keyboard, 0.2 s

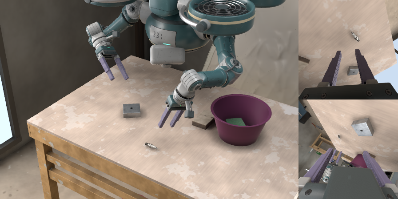R -127 924 1645, 45 59 -67, 57 39 72, 80. L 58 971 1383, -34 91 23, -89 -23 -39, 36. Camera 1074, 0 53 85, 100 1 0

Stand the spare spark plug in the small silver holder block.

L> a30 f22 s6 i5 q16 l6
